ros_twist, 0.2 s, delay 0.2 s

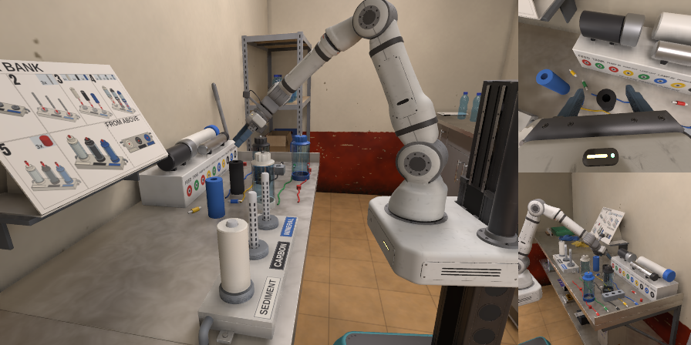R 611 -219 199, 69 17 -71, 23 -97 0, 78. Base. Camera 431 832 413, 9 -95 -30, -100 -9 -3

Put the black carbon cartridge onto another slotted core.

twist: {linear: {x: 0.006, y: 0.000, z: -0.111}, angular: {x: 0.00, y: 0.00, z: 0.00}}
gripper: {position: 0.078}
cmd_vel: {linear: {x: 0.000, y: 0.000}, angular: {z: 0.00}}
